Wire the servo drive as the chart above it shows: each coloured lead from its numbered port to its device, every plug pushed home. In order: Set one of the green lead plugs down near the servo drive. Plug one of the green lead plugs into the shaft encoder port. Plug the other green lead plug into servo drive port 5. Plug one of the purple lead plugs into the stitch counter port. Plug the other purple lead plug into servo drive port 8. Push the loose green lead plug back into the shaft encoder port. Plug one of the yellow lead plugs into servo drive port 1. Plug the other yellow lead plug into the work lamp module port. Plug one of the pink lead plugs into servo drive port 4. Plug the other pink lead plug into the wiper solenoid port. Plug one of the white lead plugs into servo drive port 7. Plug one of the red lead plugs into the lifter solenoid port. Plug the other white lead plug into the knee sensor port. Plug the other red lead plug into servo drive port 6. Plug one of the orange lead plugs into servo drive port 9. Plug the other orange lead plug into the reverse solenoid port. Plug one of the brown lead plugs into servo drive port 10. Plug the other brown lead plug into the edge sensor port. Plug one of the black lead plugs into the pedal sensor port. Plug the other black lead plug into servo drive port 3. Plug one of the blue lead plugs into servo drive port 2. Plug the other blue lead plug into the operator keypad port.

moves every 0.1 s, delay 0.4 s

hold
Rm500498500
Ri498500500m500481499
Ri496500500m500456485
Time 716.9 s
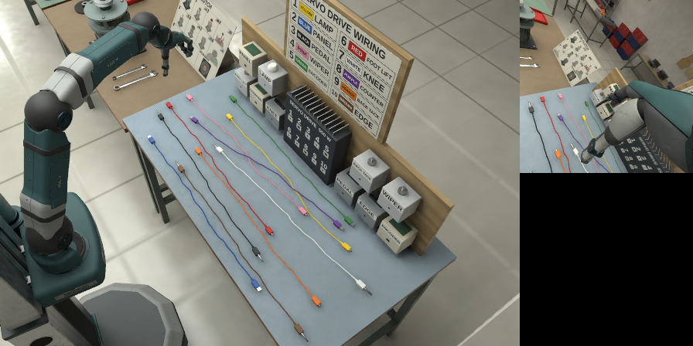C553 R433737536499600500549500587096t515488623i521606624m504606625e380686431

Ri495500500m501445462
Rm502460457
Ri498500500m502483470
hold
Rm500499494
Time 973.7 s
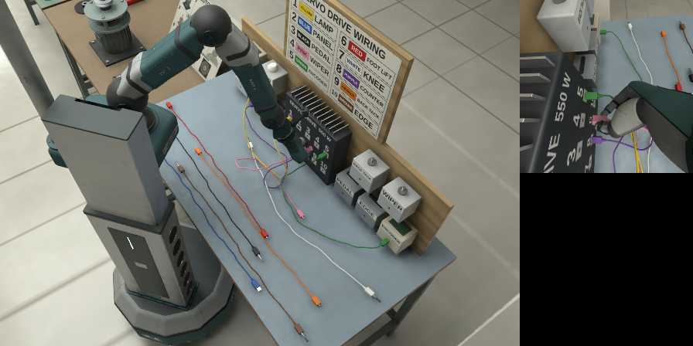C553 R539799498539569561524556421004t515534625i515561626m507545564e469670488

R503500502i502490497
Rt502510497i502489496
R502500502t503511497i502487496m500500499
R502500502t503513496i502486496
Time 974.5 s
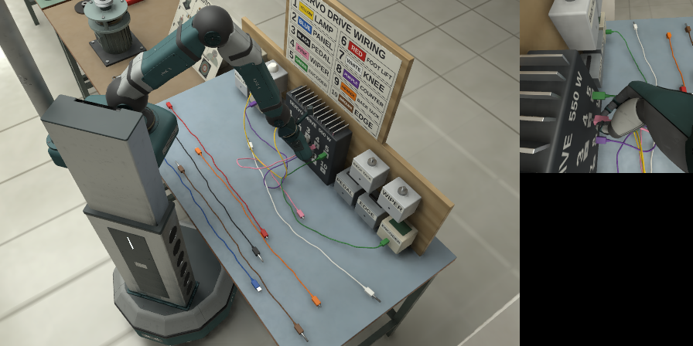C553 R542799499537569562525556421003t514535624i515560626m507545563e470671488

hold
Rt504518493i503480492
Rt505526489i505473487
Rt506527488i506472487
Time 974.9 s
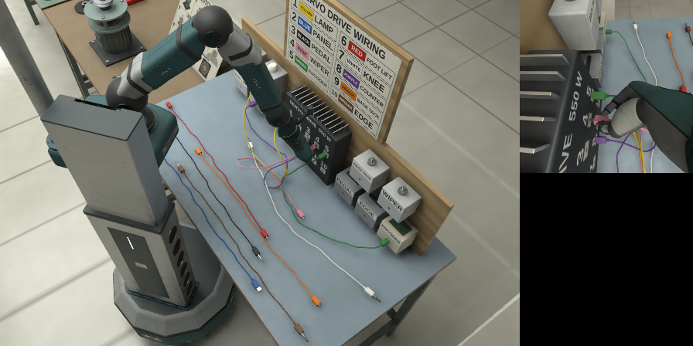C553 R542799499537569562525556421003t514535624i516560626m507545563e470671488

R502500502500501501500
R502500502501502502500t506527488
R504499503501503503500
R506499504501503504500
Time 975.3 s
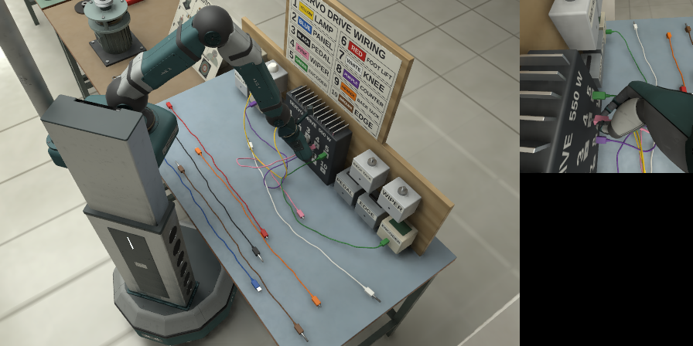C553 R542799499537569562525557421002t514535624i516560625m507545563e470671488

R507499505501502504500
R508500506501502503500t505528488
R509500506501501502500
R510501506
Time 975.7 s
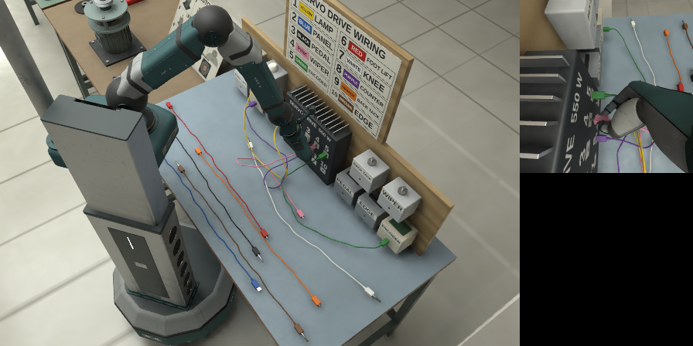C553 R542799500536570562519559422002t513535624i516560625m507545563e470671489

R510501508
R510501509t509525489
R508500507500499499500
Rt509524490
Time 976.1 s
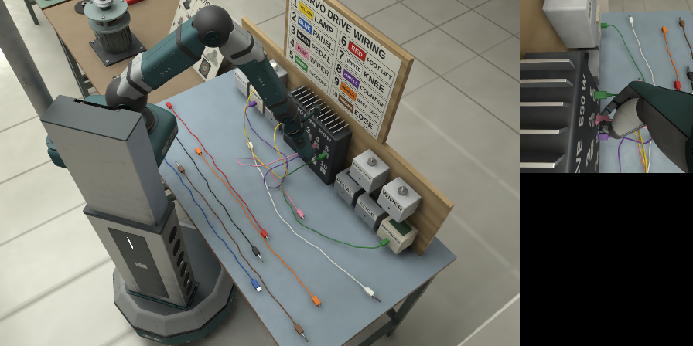C553 R544799501535571562516560422001t510537623i515560626m507545563e470671489

R506501506
hold
hold
hold
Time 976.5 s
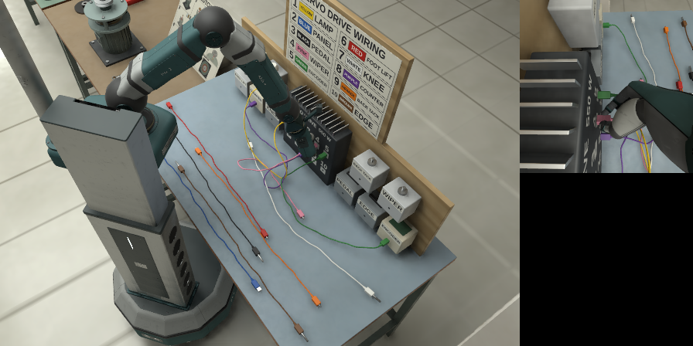C553 R545799501534571562516560422000t509539622i515562626m507545563e471672490

R503501503500501499500t505513495i503482494
R500500500t500501500i500498500
R499500500t500498500i500502500
R498499499500501500500t500496500i500504500
R494494493500502500500t502491500i500506499m500500502
R490487486500502500500t504491501m500499505
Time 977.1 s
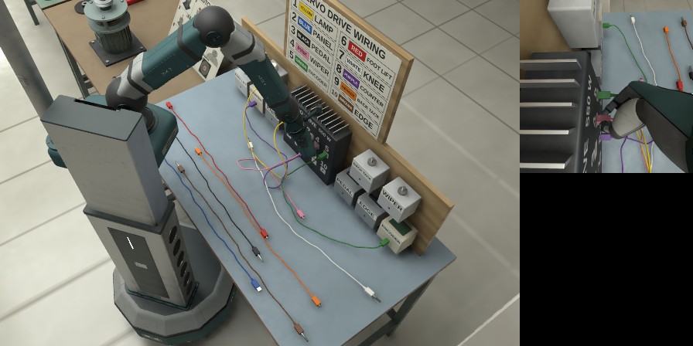C553 R544799501535571562516560422002t508538623i515564626m507545563e470671489

R486481481499500499500t505493501i500501499m500498508
R483479477497497498500m500499507
R483481476492487496500t502498501i500498500m500500503
R484484475486477494500t501499501m499500502
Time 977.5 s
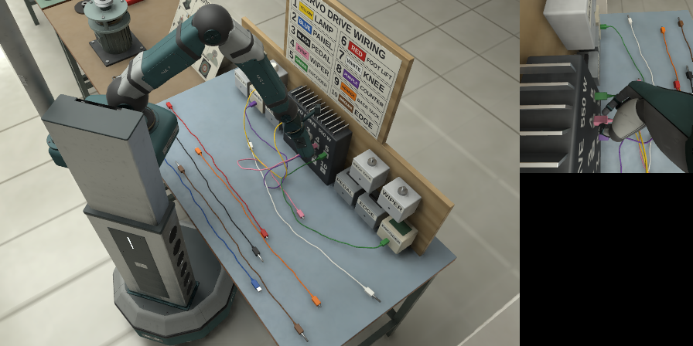C553 R541795497537571561515560421013t511529623i515569625m507544566e468669488

R489489471482471493500t501499501m499500502
R493493467478469493500
R496496466476468494500t501500500m500500502
R497499468475468495500m500501502
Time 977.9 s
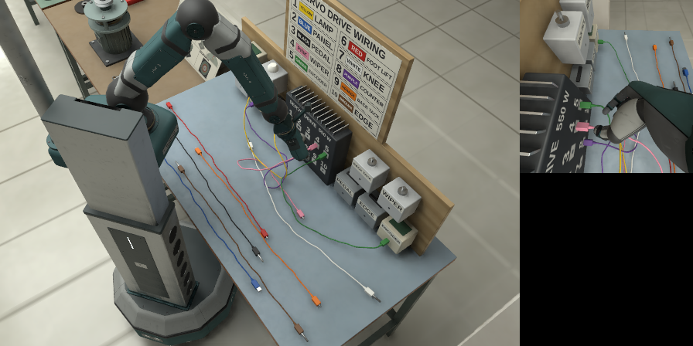C553 R534787486528577557538546419014t514526624i515568625m506543571e460661483

R498503474474469495500
R497508481474469496500
R497513488474469497500
R497517494474469497500
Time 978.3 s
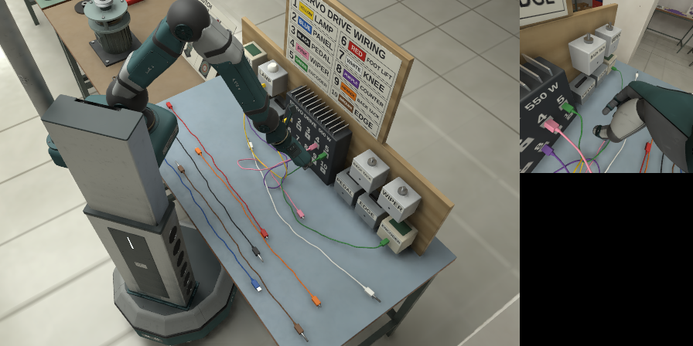C553 R532787472513593536576514436014t515526624i515568625m506543574e457659477

R497522499473469497500
R497524502473469497500
R496525504473470497500
R496526504472471497500
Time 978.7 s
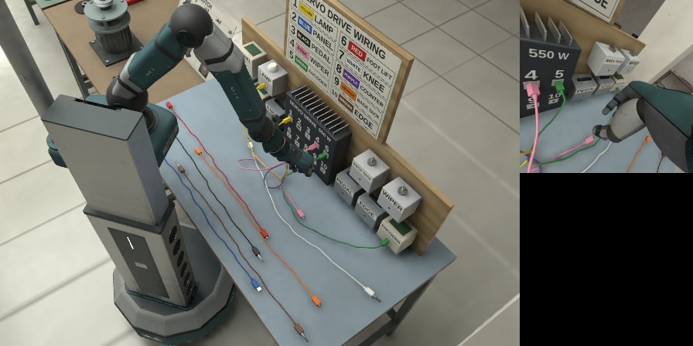C553 R530792466508599506596494471014t515526624i515568625m506544574e460662475

R496528503471472496500
R497530502471473496500
R499533499473477497500
R501534495476481497500
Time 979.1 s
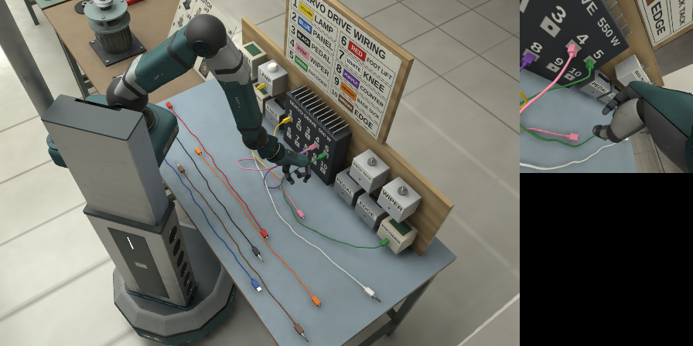C553 R529803466517594471597488520014t515526624i515568625m506544574e469670476

R502530493481486498500
R503523493487492499500
R502512496494496499500
hold
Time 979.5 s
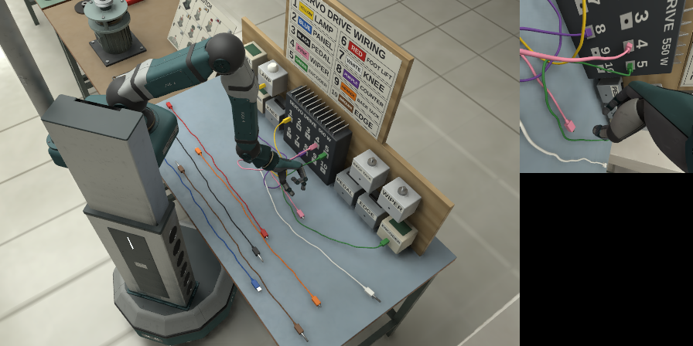C553 R530817464538573444582501557014t515526624i515568625m506544574e480686476

R500500500
hold
hold
hold
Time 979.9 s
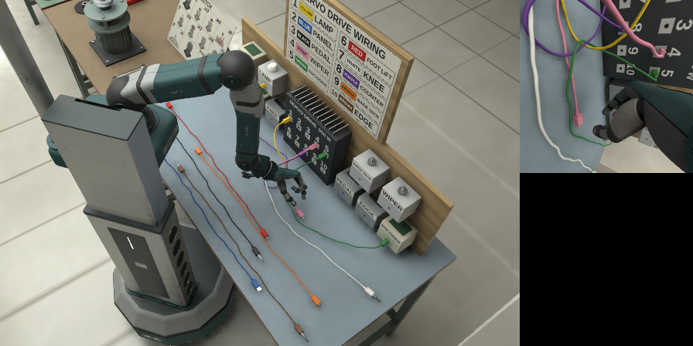C553 R531822462542568440579505561014t515526624i515568625m506544574e483693475

hold
R501503498500500500500
R501507496500501500500
R502512495
R502515495500501500500
R502516495500501500500
R502517495500501500500
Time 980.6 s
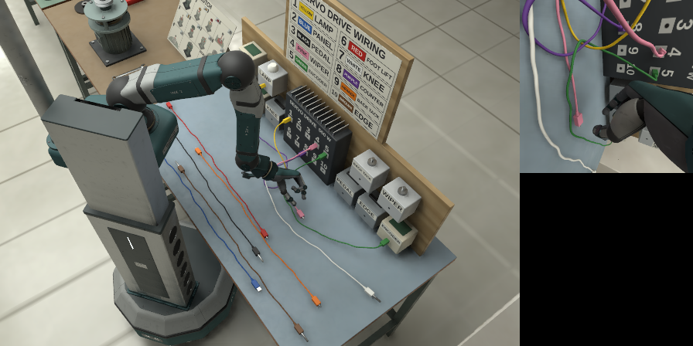C553 R531823461541568439580505560014t515526624i515568625m506544574e484695474

R502516497
R501515498
R500511499
R500507500
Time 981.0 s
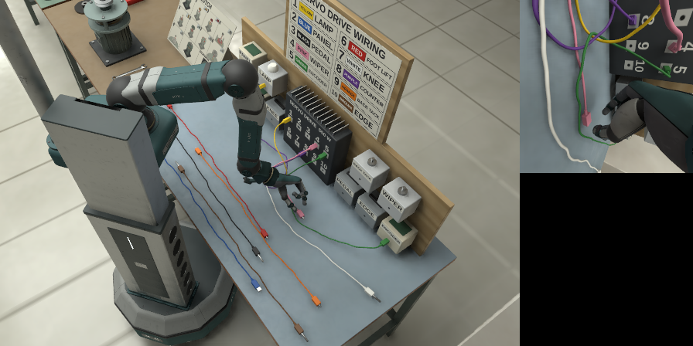C553 R532830459540568439580506559014t515526624i515568625m506544574e486702472

hold
R500501501
hold
hold
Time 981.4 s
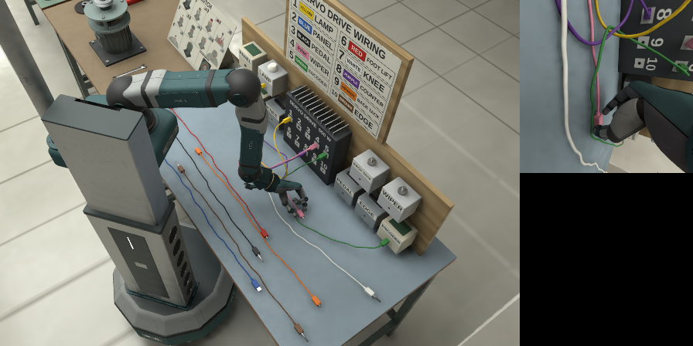C553 R532835458540568439581506559014t515526624i515568625m506544574e487707472

Rt500505500i500495500
hold
Rt500505500i500494500
Rt501505500i501494500
Rt501505500i501494500
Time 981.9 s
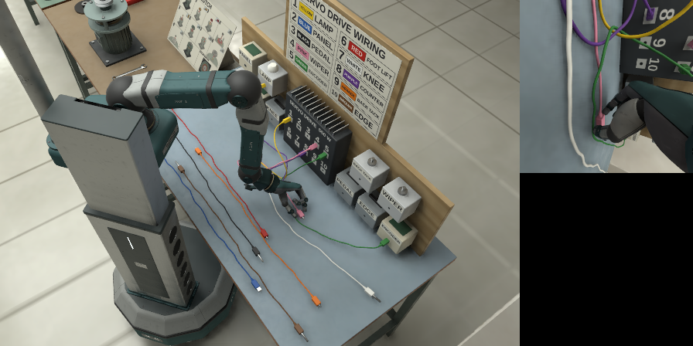C553 R532835459540568439581506559012t514528624i515566626m506544574e487707472

Rt501505500i501494500
Rt501504499i501495499
Rt502512497i502488496m500500498
Rt502518494i503482493m500500497
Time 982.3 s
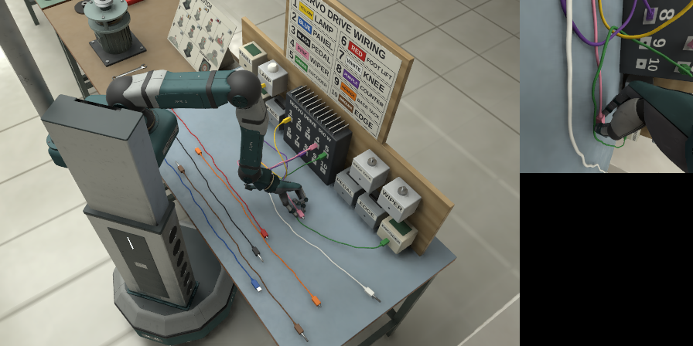C553 R532835459540568439581505559005t514532625i516561626m506544574e487707472

Rt502519494i503481493m500500497
Rm500500497
Rm500500497
Rt503517495i503484494m500500497
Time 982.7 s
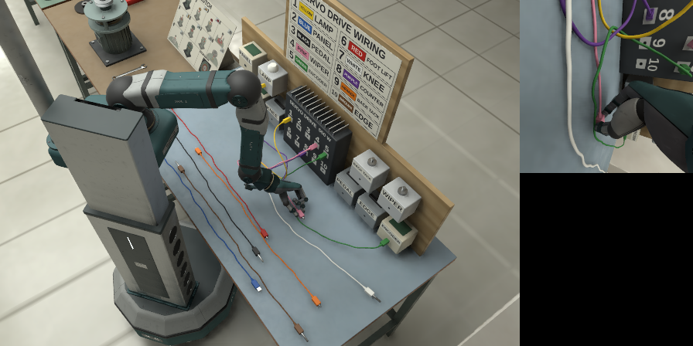C553 R532835459540568439581505559003t514533625i516558626m506544572e487707472

Rt503518494i503482493m500500497
Rm500500497
R501500498500501500500m500500497
R506495491500502500500t503517495i503484494m500500497
R512490482500504500500t502515495i502485495m500500497
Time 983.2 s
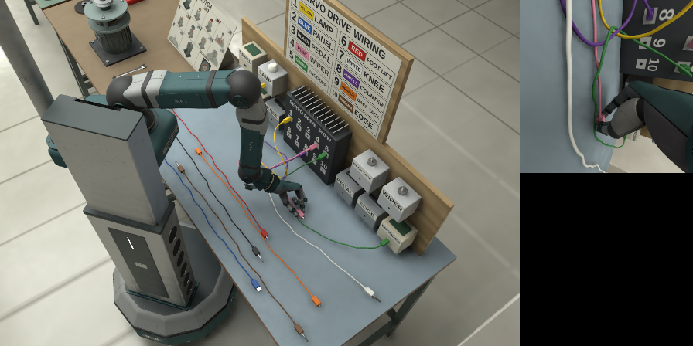C553 R532835459540568439581505559003t514533625i516558626m506544568e487707472

R516485475501505500500t502510497i502490497m500500497
R519482471502507499500i501491497m500501498
R519480472509512497500
R517481475517517495500
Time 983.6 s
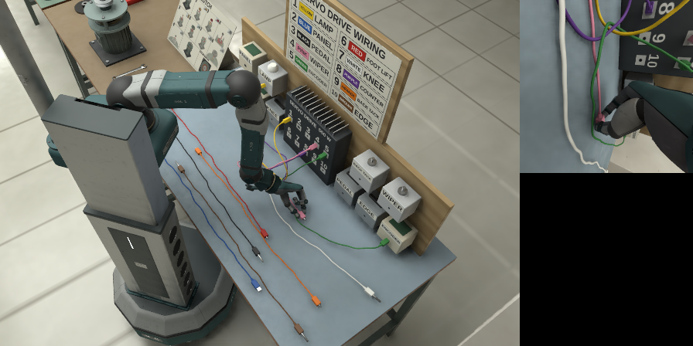C553 R535833453538568437583505556003t514533625i516559626m506544564e486705470

R514482480523521493500
R512483484527523491500
R510485485528525490500
R510485485529525490500i502489497m500499501
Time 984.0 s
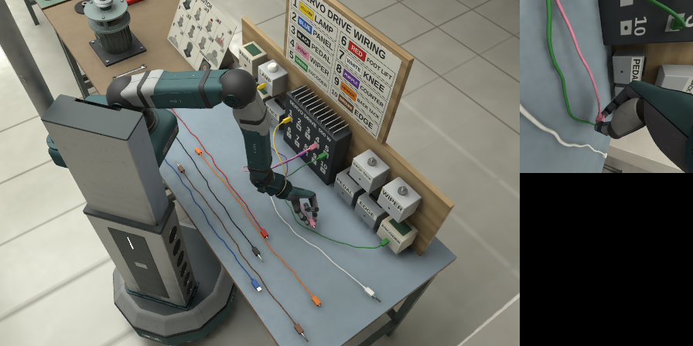C553 R543825442529577444592492537004t515533625i516559626m506545563e483699464

R510485485529524489500t501511497
R509486485528524488500
R508486485528524488500t501512497i502488496
R509487485528524488500t502514496i502486495m500501499
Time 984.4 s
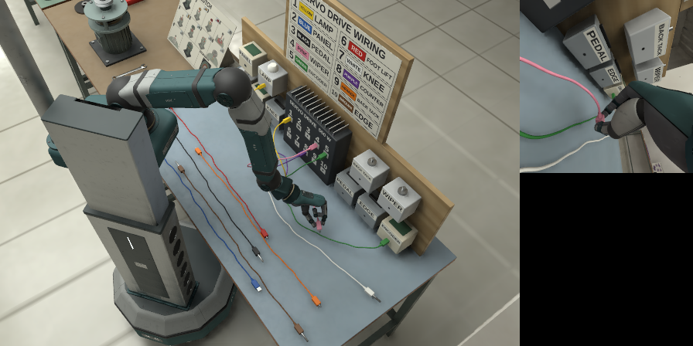C553 R547819437526592471596471494004t515533625i516559626m506545563e480694460

R509487486528523488500t502515495i502485494
R508488486529523487500t503517495i502484494
R507488488529523486500t504519494i503483493
R507489489529523486500
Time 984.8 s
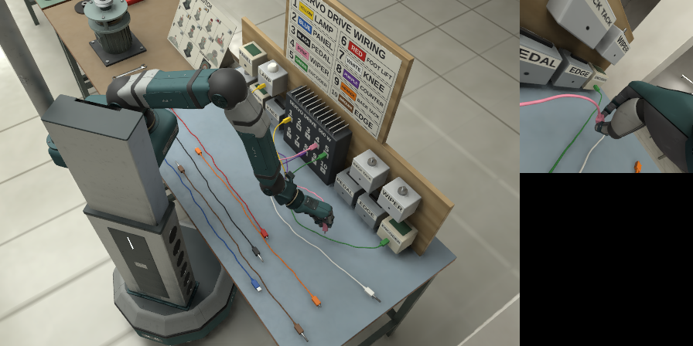C553 R552813432537593499579468448004t514533625i516558626m506545563e478692457

R508490490529522486500
R508491492529521486500i502483494
R508491494530521485500
R508492495530521485500
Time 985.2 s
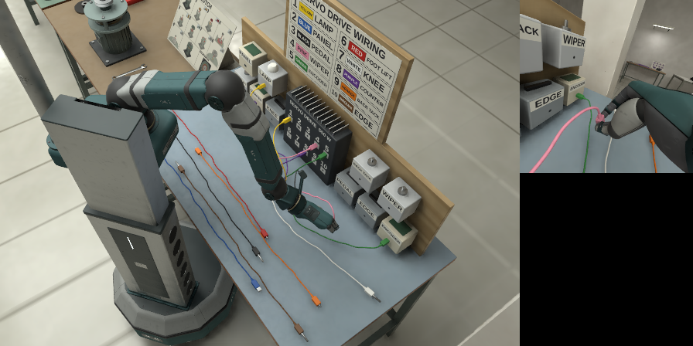C553 R556807428559578521550485415004t514533625i517558626m506545563e477692454

R508492496530520486500
R509492497530520486500
R509492498531520485500
R509492498531519485500
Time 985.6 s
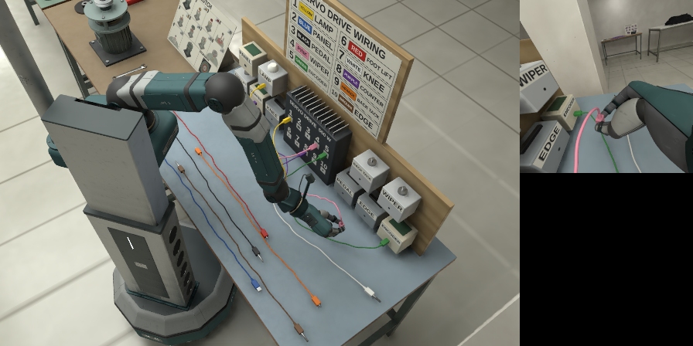C553 R560803426579554528524514404004t514533625i516558626m506545563e477693454

R510491498531519486500
R512491499532518486500
R516492501532518486500
R520493504531516487500
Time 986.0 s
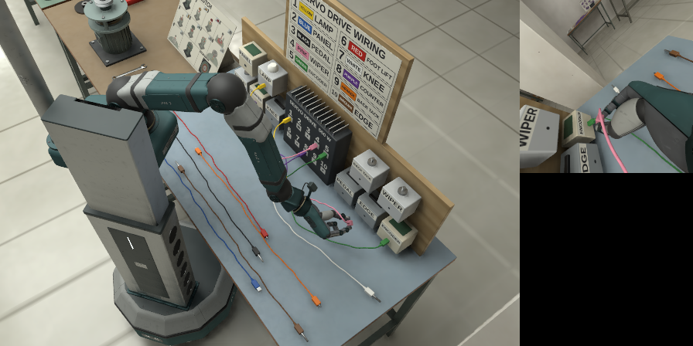C553 R565799425595523521506554416004t514533625i516558626m506545563e478694455

R524494506529514489500
R526495508526512490500
R523496508520509493500t503517495i503483494
R518497507514506495500t503519494i503482493
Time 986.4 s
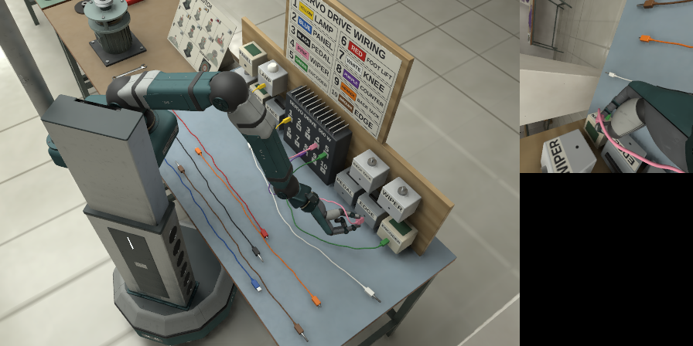C553 R572794425600497500502586449004t514533625i516558626m506545563e480695458

R510498505508503497500t503516495i502484494
Rt503511497i501489496
R501500501t503510498i501490497
Ri501490497m500500501
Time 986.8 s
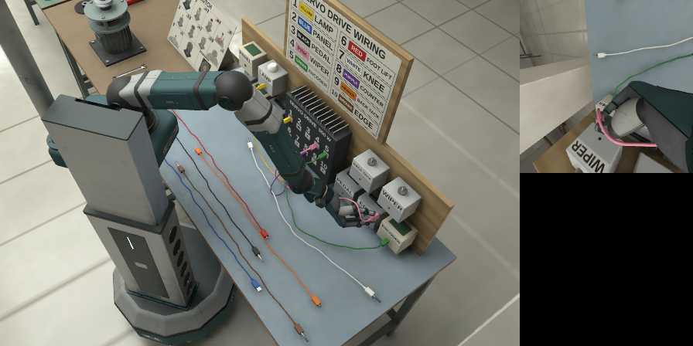C553 R582792427598488483508597477003t513533625i517558626m506545563e482698461

R500500500
hold
hold
hold
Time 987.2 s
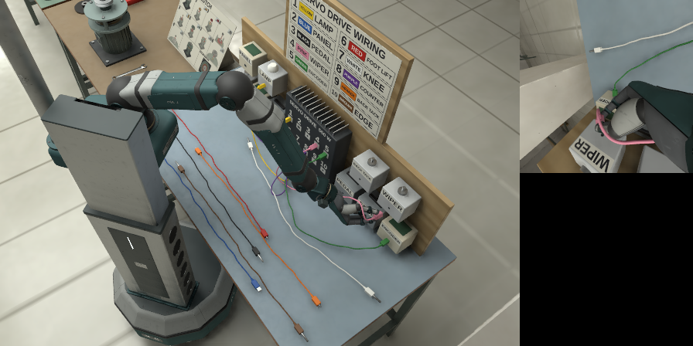C553 R583792427598487482509597480004t513533625i516559626m506545563e482698461

hold
hold
hold
hold
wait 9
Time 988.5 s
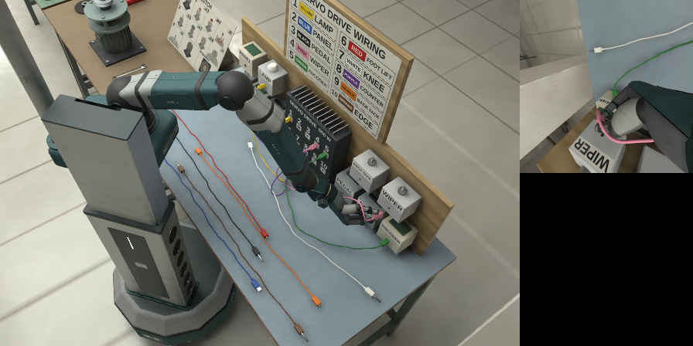C553 R583792427598487482509597479004t513533625i516559626m506545563e482698461

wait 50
R505500504501500498500
R509500507503500496500
R511501508503500497500
R510500507502500498500
R508500506501499499500
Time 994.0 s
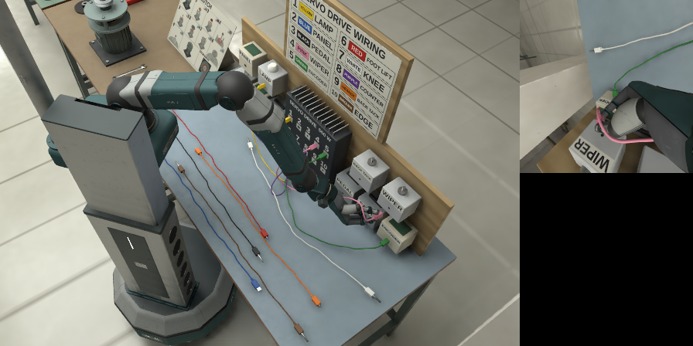C553 R584792428597486482511597481004t513533625i516559626m506545563e482699462

R507499505500499499500
R507500504t502512497i502489497
R507499505500499500500t502513496i502487496
R506499504t501515495i502485495
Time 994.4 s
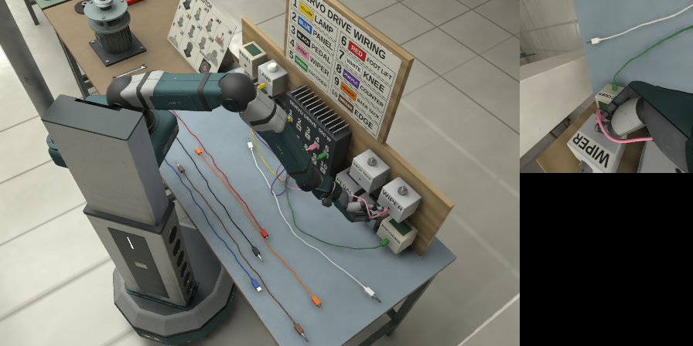C553 R588792431597484482513598483004t514533625i516559626m506545563e484701463

R505499503t501517495i502484494m500500499
Rt500518494i502482493
Rt500520494i502481493
hold
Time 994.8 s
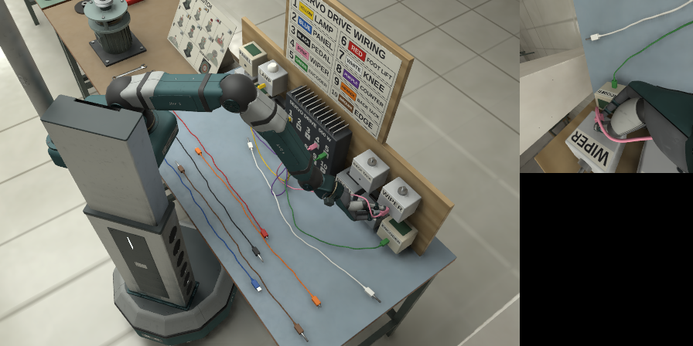C553 R589792432597483483514598483004t516533625i517558626m506545563e484702464

Rt501520493
Rt501523492i504478491
Rt502530487i506470486
Rt502531487i506469485
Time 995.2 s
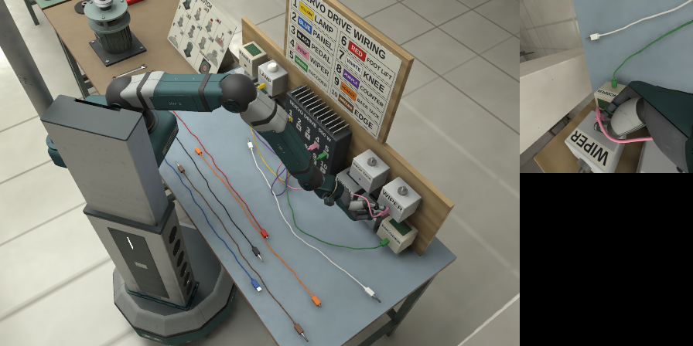C553 R589792432597483483514598483003t516533625i516558626m506545562e484702464

Rt502531486
R505499502
R507499503
R508499504500499500500
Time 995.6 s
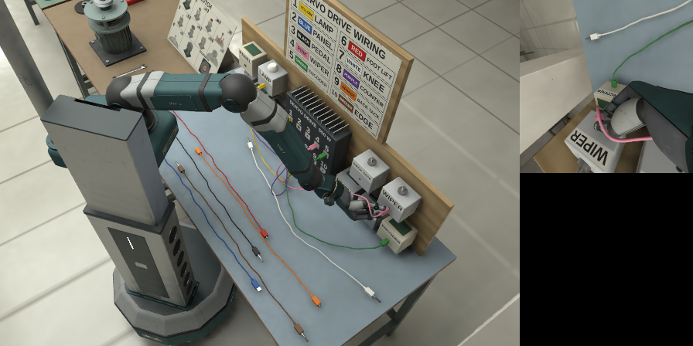C553 R589792432597483483514598483003t517534625i516558626m506545562e484702464

R510499505
R512499506
R513498507
R514498508499498500500
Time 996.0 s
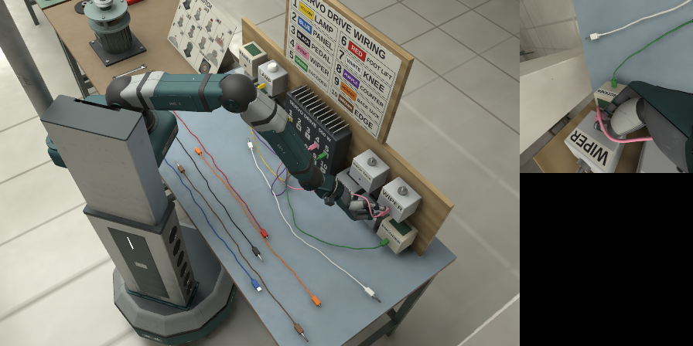C553 R589792432597483483514598484002t517534625i516558626m506545562e484703464

R516498508
R516498508
R512499507500499500500
R511498506
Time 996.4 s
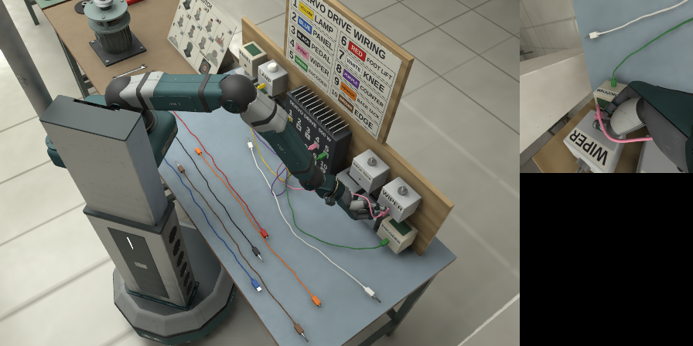C553 R590793433597483483514598484002t521535625i516558626m506545562e485703464

hold
hold
hold
hold
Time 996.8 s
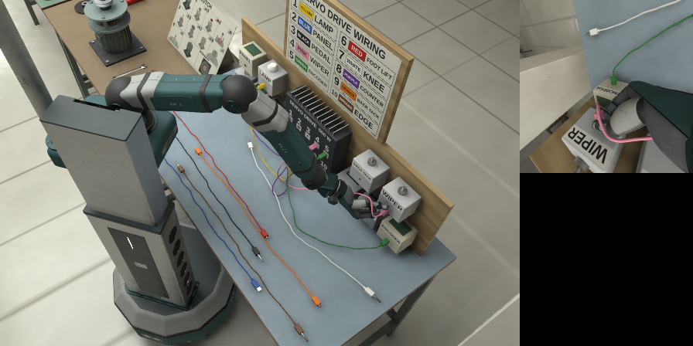C553 R591793433597484484513598484003t520533625i516557626m506545562e485704465

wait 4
R505498503500500499500t498529489i505474488
R500498499t498527490i504476489
R495499496500501499500t498525491i504477490
R490499493500502499500t498523492i504478491
R486499491t499521493i503481493
R484501490500502500500t501522492i503479491
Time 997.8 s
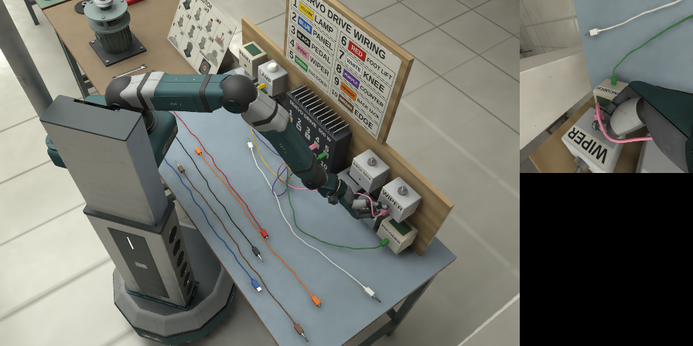C553 R591792433597484484513598483003t520533625i516557626m506545562e485703464

R491500493t500519494i502482493
Rt500513496i500487495
R501499500t500511497i499488496
R500499502
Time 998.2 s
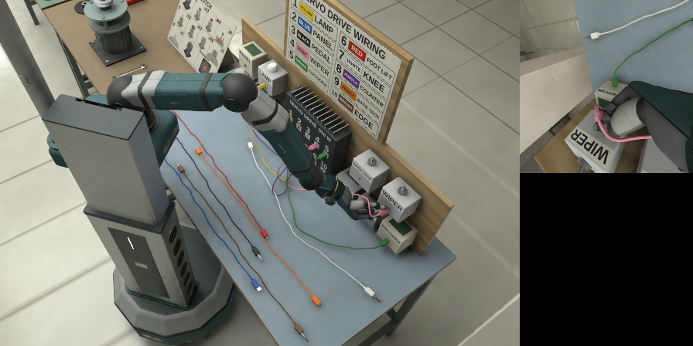C553 R587792431597483482514598483004t517533625i518558627m506545562e484701463

Rm500500501
Ri502488496
hold
hold
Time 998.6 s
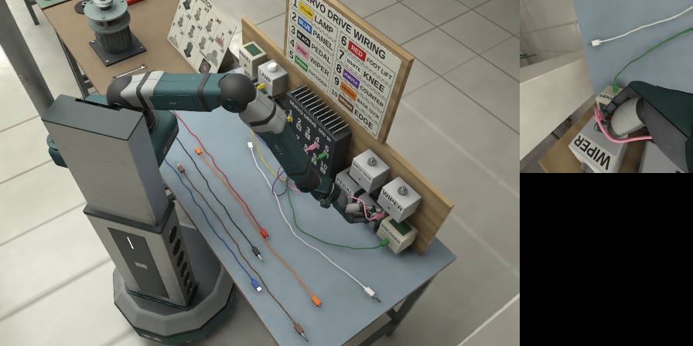C553 R586792429597483481514598483004t515533625i516559627m506545562e483701462

R501501501497499495500
R502501502494498491500
R504501503495498491500
R505501503496499494500
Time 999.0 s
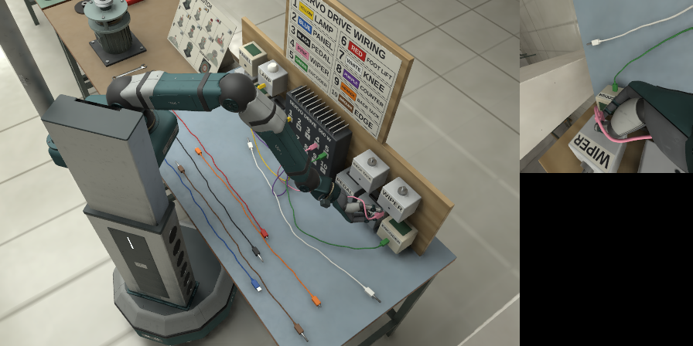C553 R586792429597483481514598483004t515533625i516559626m506545563e483701463

R506501504498499497500
R507500504
R506500504500499500500
R504500503
